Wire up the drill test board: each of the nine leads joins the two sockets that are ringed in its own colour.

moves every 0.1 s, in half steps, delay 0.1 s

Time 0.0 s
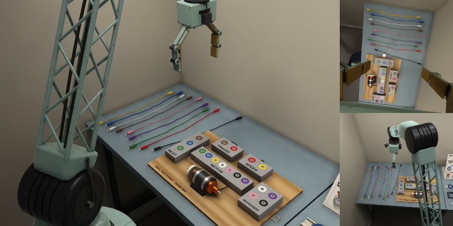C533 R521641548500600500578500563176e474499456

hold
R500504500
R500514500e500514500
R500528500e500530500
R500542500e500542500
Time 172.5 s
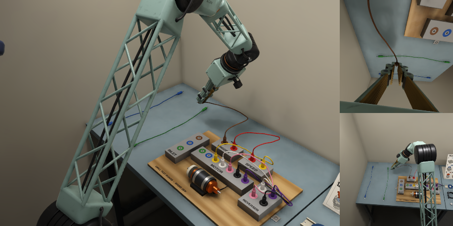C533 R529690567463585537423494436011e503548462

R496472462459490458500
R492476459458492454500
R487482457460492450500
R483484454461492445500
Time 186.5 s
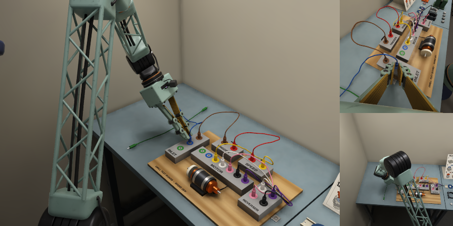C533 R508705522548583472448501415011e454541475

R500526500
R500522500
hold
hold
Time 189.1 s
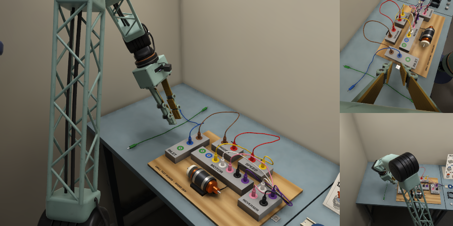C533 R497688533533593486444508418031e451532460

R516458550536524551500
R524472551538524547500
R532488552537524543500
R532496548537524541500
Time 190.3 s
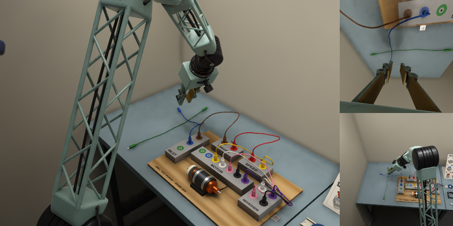C533 R510688562476582552409500458031e482533450

R507562547515520504500
R505560532509514503500
R502542514504510501500
R501522504
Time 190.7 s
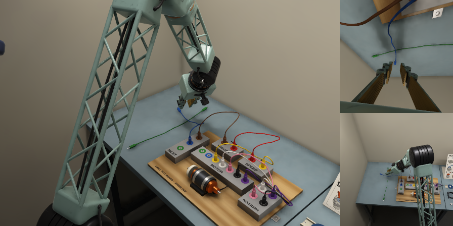C533 R511700571480577561405500469031e488540459

hold
hold
hold
R494510523507498505500
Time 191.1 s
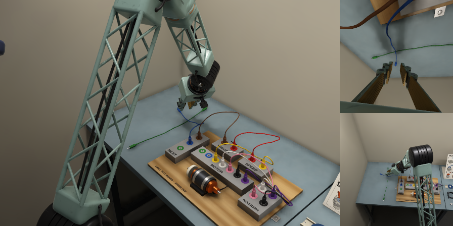C533 R511701571481576562404500471031e488541461

R487522547515496508500
R483534561524498510500
R481534560532500511500
R483544559534502509500
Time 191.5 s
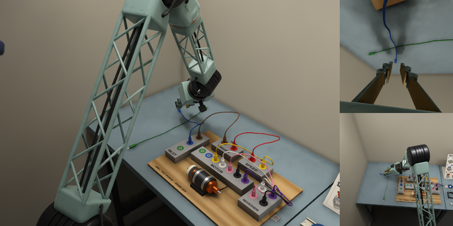C533 R508706580476568570405498469031e492547468

R483558561529504506500
R487556549521504503500
R492546530510502500500
R498524510
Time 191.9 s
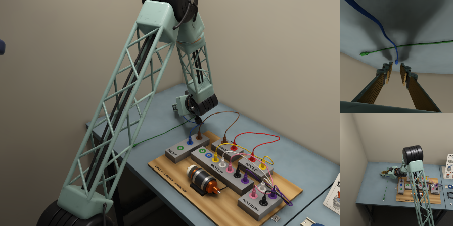C533 R505717591475555580404500471031e499561482

R499510504500500500500
hold
R500500500
R500502500500500500469
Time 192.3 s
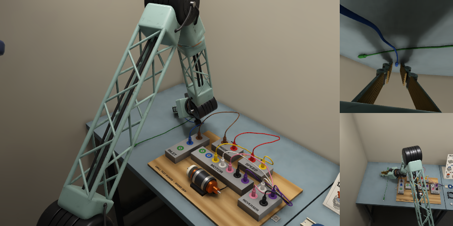C533 R504719592475555580404500470031e500565484

hold
hold
hold
hold
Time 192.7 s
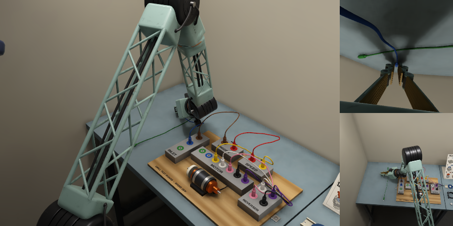C533 R504719592475555580404500470012e500565484

hold
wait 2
R499476496502500500500
R500448490504500499500
R503422465502498500500
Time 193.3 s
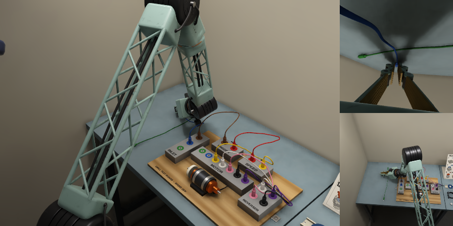C533 R504718592475554581404500471011e500564484

R505412441498496502500
R509414418493490509500
R512428407486482514500
R515442413480476513500
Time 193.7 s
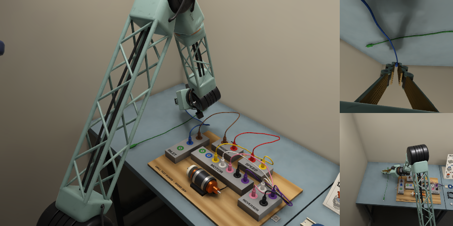C533 R505701581474554580405499469011e497550469

R514448421477474508500
R512452431474474500500
R510452436471474494500
R509452440468476487500
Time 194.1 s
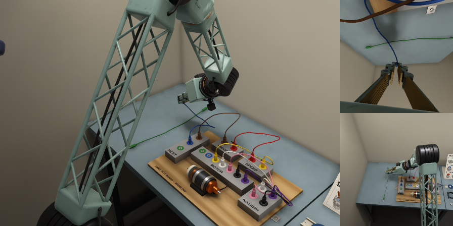C533 R508689564459562566411489455011e497541454

R507452444465476481500
R504452447463478473500
R504456447461480468500
R502460445460484464500
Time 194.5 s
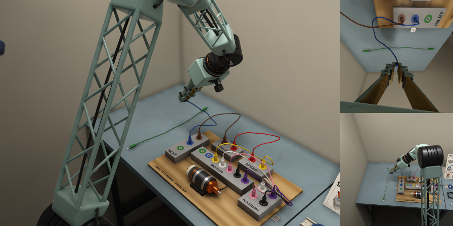C533 R509679552458580543418487444011e488533446

R504464447461486460500
R502468445461488456500
R503472441462490451500
R505478439464492449500
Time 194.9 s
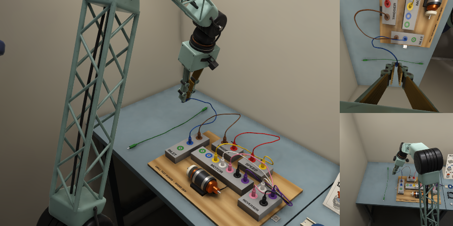C533 R509671540479596517421494439011e473527441

R506482434465492447500
R509488428467492444500
R516496421469492442500
R528514409469492444500
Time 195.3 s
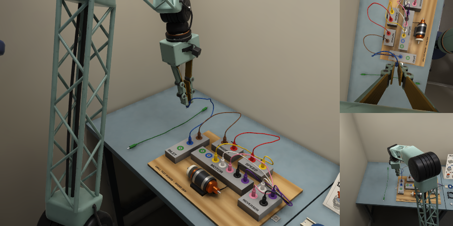C533 R510667526514599495425507434011e459523437

R539536403468492450500
R552566419471500470500
R558592442474508490500
R552608468474512502500
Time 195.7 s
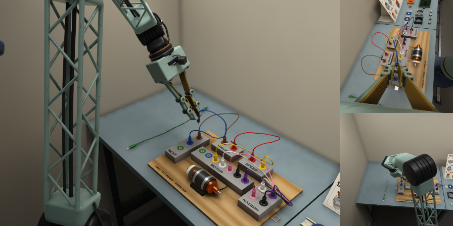C533 R518674507545587478432517429011e454523441

R534606485478508503500
R518584497484504502500
R508560499490500502500
R502530500
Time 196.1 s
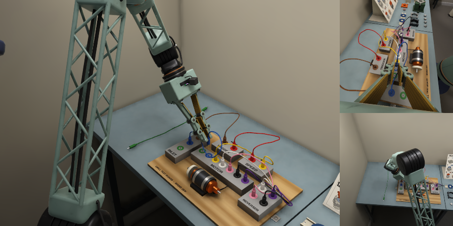C533 R526694503541583462427504431011e465535462

hold
hold
hold
hold
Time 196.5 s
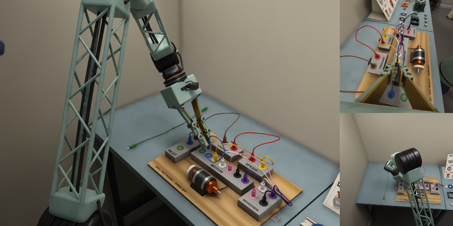C533 R526698503541582461428503431011e466537465

R500516500
R498530500
R500534500
R500524500
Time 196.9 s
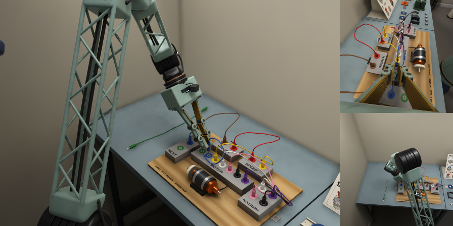C533 R526701503541582461428503431011e467539467

R500514500
hold
hold
R500512500
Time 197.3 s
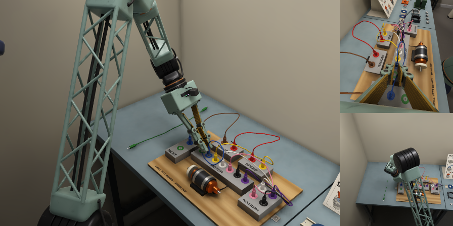C533 R526704503542582461428504431011e467540470

R500520500
R500526500
R500526500
R500524500
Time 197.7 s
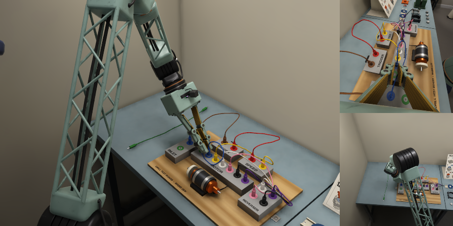C533 R526706503542582460428504431011e467541471

hold
hold
R498506500
R498498500
